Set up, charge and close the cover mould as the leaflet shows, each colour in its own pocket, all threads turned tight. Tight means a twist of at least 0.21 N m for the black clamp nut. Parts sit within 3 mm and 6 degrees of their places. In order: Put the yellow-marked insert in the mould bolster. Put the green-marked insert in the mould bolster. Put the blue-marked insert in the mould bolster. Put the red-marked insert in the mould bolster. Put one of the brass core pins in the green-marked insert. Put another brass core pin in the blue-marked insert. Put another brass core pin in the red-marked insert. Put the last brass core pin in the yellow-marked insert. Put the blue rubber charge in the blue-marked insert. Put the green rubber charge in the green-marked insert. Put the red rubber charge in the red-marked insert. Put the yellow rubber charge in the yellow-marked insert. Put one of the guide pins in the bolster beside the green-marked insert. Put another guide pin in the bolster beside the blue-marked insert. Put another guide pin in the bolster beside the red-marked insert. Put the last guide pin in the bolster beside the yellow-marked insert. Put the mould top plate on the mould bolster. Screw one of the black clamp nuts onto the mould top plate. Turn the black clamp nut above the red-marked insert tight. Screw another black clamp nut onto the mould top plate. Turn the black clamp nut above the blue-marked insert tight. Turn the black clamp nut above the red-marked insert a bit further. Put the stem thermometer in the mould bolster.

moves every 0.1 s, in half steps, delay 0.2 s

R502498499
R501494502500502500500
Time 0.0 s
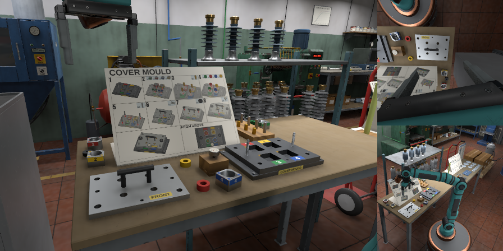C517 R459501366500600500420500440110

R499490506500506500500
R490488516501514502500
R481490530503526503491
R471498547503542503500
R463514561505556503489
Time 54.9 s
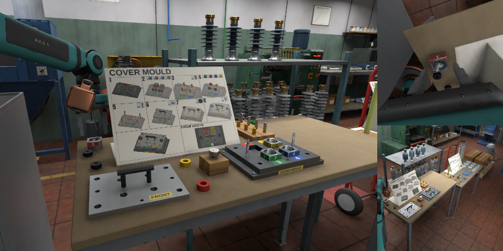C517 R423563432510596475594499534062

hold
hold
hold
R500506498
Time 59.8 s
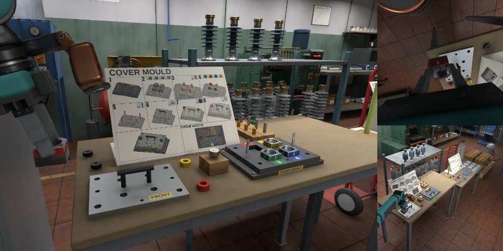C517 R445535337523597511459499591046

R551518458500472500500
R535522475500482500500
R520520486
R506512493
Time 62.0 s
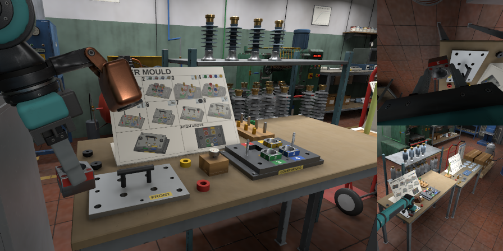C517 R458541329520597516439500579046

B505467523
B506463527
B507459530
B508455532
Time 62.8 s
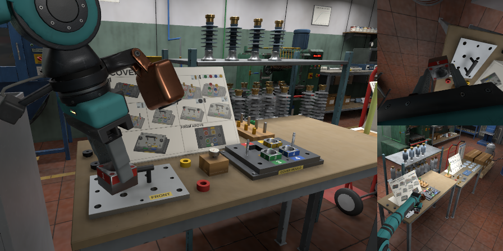C517 R476541332517597519427500568046

B512439543
B512437545
B512435547
B513433549
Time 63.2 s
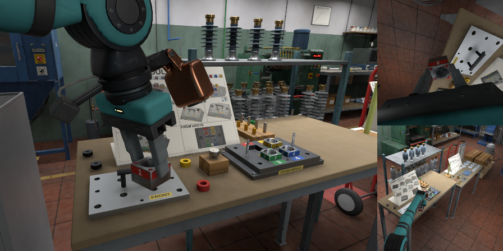C517 R489541336515597521418500558046

B514430550
B514429551
B514428552
B514427553
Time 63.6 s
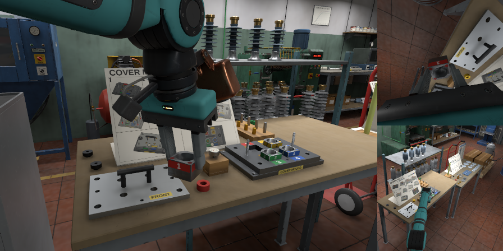C517 R504541343512597523411500545046

B515426554
B515426554
B515425554
B515425553
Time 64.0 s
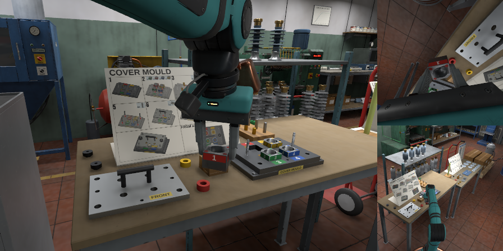C517 R518541352508597524405500530046

B515426553
B514427553
B514428553
B514429552
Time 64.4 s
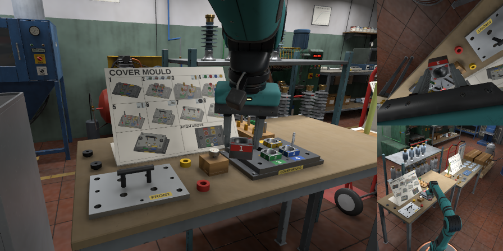C517 R531541364504597525401500515046

B514430550
B513432549
B513434548
B512436546
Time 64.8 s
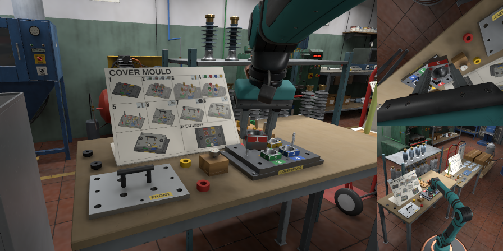C517 R542541378500597526400500499046

B512438544
B511441542
B510444540
B509448538
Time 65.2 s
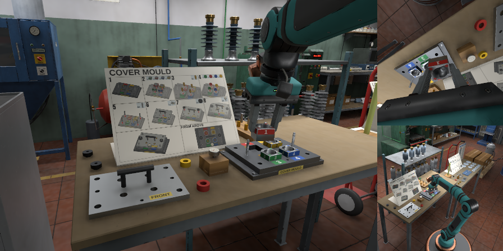C517 R549541391496597525401500485046

B509451536
B509454533
B508458530
B506462527
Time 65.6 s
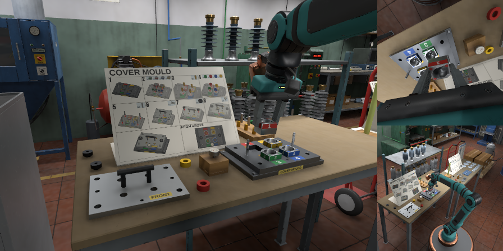C517 R554541402493597525403500474046

B505466525
B505470522
B505474519
B504478515
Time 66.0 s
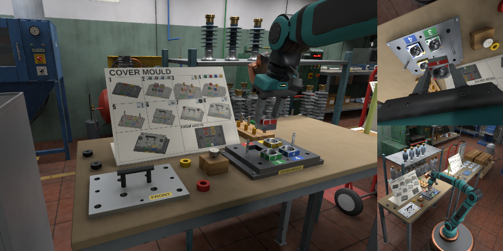C517 R556541410491597524406500467046

B503483512
B502488509
B501492506
hold
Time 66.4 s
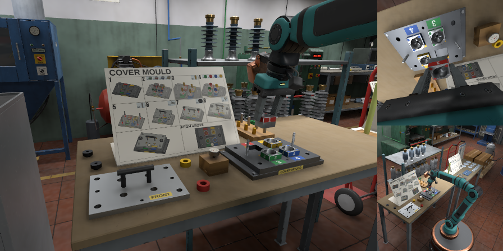C517 R557541415490597524407500463046

hold
hold
R496508501
R491522504
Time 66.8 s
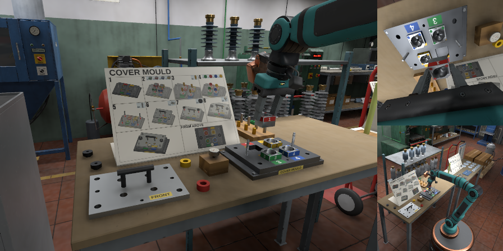C517 R557541416490597524407500462046

R482548506500498500500
R478568507
R482574506502498500500
R489568504502498500500
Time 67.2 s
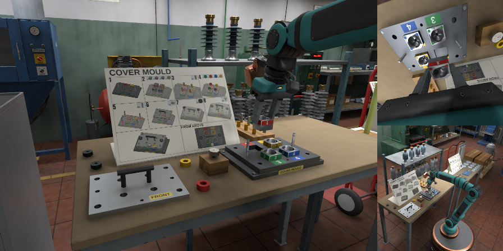C517 R555547417490597524408500462046

R496546499
R499526498
R500510498
hold
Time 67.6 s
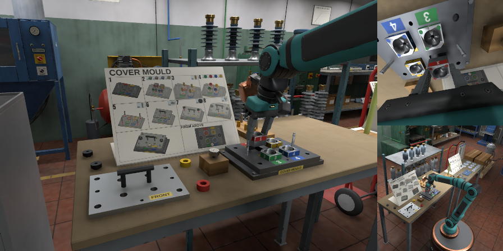C517 R553558418490597524408500461046

hold
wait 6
R502498500
R502502500
R502506500
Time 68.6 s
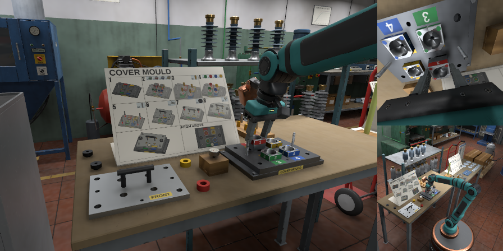C517 R553560418490597524408500461046

R500508498
R500510498
R501510496
R500512498
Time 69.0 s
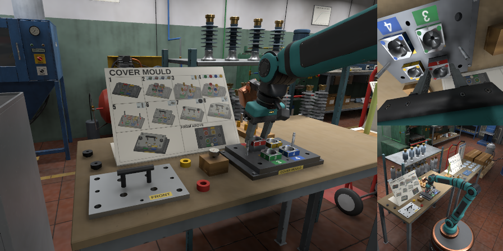C517 R553561418490597524408500461046

R500510498
R500508498
R500506498
hold
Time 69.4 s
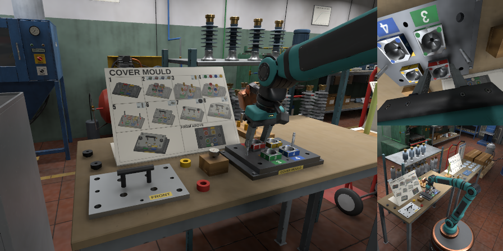C517 R553564418490597524408500461046

hold
hold
R500498498500500500510
R500498498500500500509
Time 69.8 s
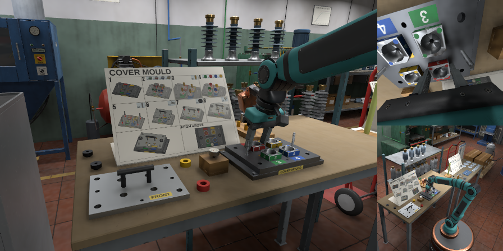C517 R553565418490597524408500461046

hold
hold
R502494499
R502484500
R504468507498504500497
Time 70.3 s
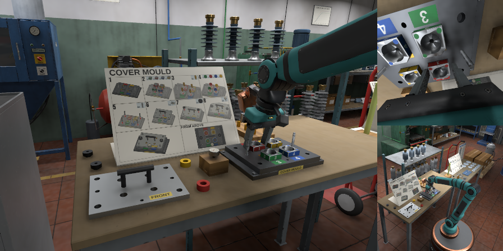C517 R553565418490597524408500461055

R506452518494508499500
R510442537490514498492
R515434557489518495500
R521440579485524494490
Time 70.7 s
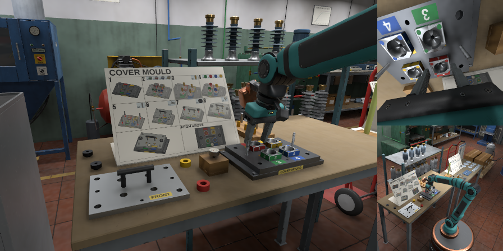C517 R554559420491597522407500463044

R525452594483526494500
R529474605481528495495
R530492610481530495500
R529514603482528496500
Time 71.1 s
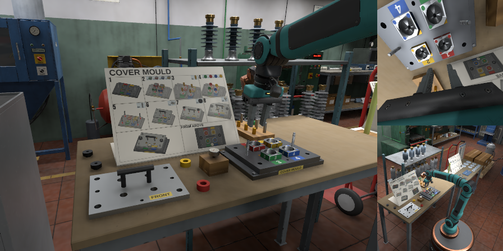C517 R557549434496599514403500477029

R526530590484526496500
R520540571488520499500
R513542548492514500500
R506536526496508499500
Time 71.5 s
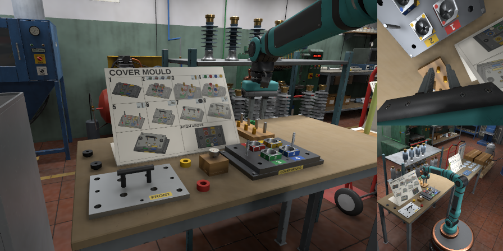C517 R562552452500600503400500494029

R504526511498504500500
R501514502
R500506498
hold
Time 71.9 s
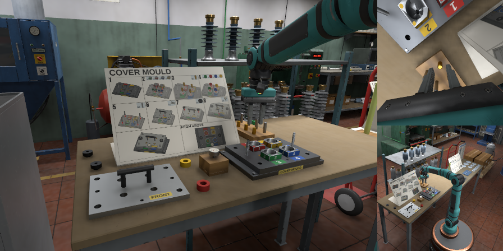C517 R564559457500600500400500499029

hold
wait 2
R499504498
R499512498
R499520498
